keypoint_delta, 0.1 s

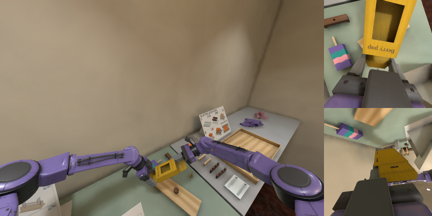R 62 522 453, -89 45 -11, 13 2 -99, 1. L -50 591 402, 50 87 5, 11 0 -99, 65. Base. Camera 1585, 0 39 92, 100 0 0

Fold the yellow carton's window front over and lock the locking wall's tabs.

R500500500502502495501502504 L499499500501500506502500497 B500500500
